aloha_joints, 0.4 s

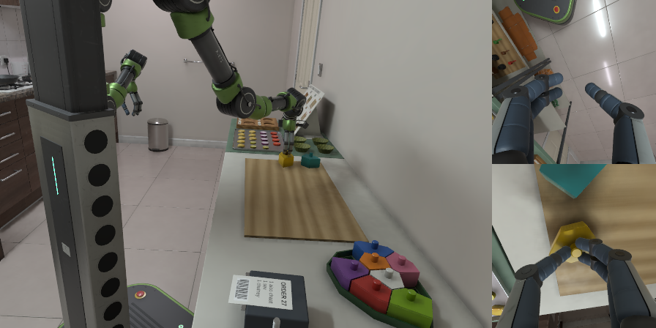R joints 4 31 62 24 -68 132, 687 -226 912, -8 -7 -99, -76 -64 11, 6, tips 0 -12 145, 12 11 147, -12 12 146. L joints 28 -6 128 -34 -107 -122, 348 414 1012, 2 -10 -99, -18 98 -10, 31, tips 0 25 146, 12 -24 146, -12 -24 146. Torso joints 725. Base. Camera -536 -914 1353, 75 56 -35, 61 -79 6
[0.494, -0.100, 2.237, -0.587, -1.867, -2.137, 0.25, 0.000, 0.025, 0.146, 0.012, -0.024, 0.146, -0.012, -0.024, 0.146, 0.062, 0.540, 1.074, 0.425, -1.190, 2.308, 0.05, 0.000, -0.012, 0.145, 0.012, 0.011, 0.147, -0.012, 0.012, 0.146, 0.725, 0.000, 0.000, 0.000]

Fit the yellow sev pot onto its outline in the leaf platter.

[0.494, -0.101, 2.238, -0.587, -1.867, -2.137, 0.25, 0.000, 0.025, 0.145, 0.012, -0.024, 0.146, -0.012, -0.024, 0.146, 0.064, 0.531, 1.134, 0.416, -1.235, 2.331, 0.00, 0.000, -0.004, 0.142, 0.012, 0.004, 0.144, -0.012, 0.007, 0.144, 0.725, 0.000, 0.000, 0.000]
